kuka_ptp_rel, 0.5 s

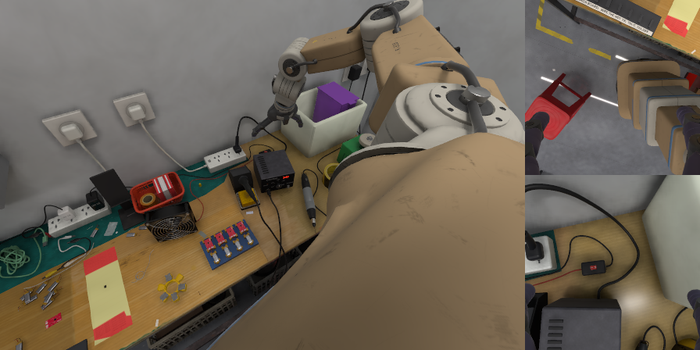R joints 93 73 -120 81 -49 -13 -133, 391 -631 152, 26 -27 -93, -65 -76 3, 126, tips 0 -85 140, 0 84 141. L joints 134 46 -116 137 -73 25 -92, 279 283 339, 0 0 -100, 0 -100 0, 126, tips 0 75 146, 0 -74 147. Torso joints 574. Base. Head -55 50. Camera 61 -65 689, 37 -53 -77, -82 -57 0

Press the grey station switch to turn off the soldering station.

R: PTP_REL {A1 0.08, A2 1.66, A3 6.32, A4 1.34, A5 -9.79, A6 3.40, A7 27.51}
L: PTP_REL {A1 0.02, A2 0.00, A3 0.02, A4 0.05, A5 0.01, A6 0.01, A7 0.05}
